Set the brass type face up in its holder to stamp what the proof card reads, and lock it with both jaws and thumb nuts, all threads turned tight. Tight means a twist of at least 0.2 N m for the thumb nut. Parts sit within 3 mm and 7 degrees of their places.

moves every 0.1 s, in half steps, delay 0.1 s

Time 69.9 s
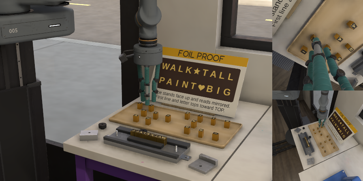C521 R510641597500600500580500440030e502508593

R504506504
hold
hold
R501508502500502500500
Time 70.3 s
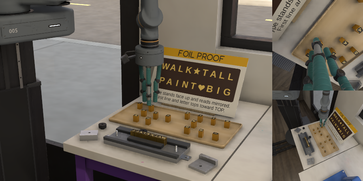C521 R511643600500600500580500440030e503510595

R500518500
R500522500
R500520500500500500487
R500514500
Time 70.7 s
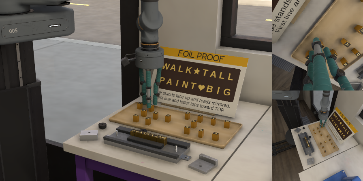C521 R511646600500600500579500439030e503513596

R500506500
Re509500509
hold
hold
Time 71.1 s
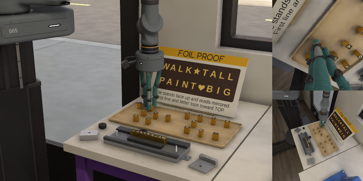C521 R511647600500600500579500439021e505515597

hold
R499500498500500500506
hold
hold
